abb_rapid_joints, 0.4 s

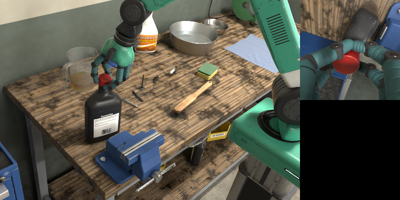R joints 57 28 105 6 32 -166, 358 -440 227, 19 -20 -96, -23 94 -25, 0, tips 22 -1 140, 18 8 142, -18 13 144, -18 -22 147. Torso joints 928. Camera 879 199 804, -60 -52 -61, -72 69 12
MoveAbsJ [57.3,27.8,104.5,5.7,31.7,-166.5], vmax, fine, tool0;
g_MoveTo 0.0;
Set_thumb [21.6,-1.1,140.2];
Set_index [18.4,8.4,142.5];
Set_middle [-18.4,12.6,144.4];
Set_ring [-18.4,-21.8,147.3];
Set_torso [927.5];

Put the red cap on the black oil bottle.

MoveAbsJ [57.2,31.8,96.6,4.1,43.7,-164.6], vmax, fine, tool0;
Set_thumb [18.5,9.4,134.0];
Set_index [18.4,-19.1,126.1];
Set_middle [-18.4,-20.6,123.7];
Set_ring [-18.4,20.4,123.3];
